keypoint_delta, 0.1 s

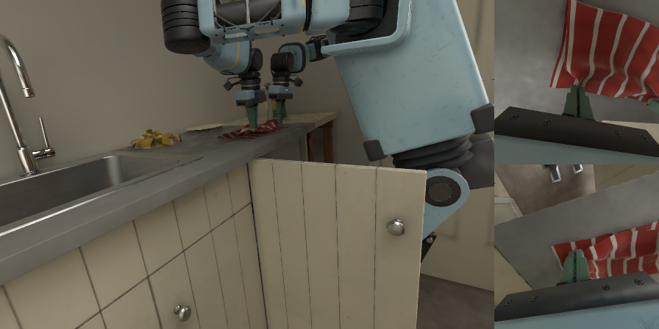R 119 108 1042, -13 99 -1, -61 -8 -79, 2. L 10 106 901, -3 99 13, 61 -8 79, 2. Base. Camera 1064, -3 26 96, 99 12 0

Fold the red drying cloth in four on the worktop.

R499502500500499496506500503 L501502501496500494502499501 B500500500
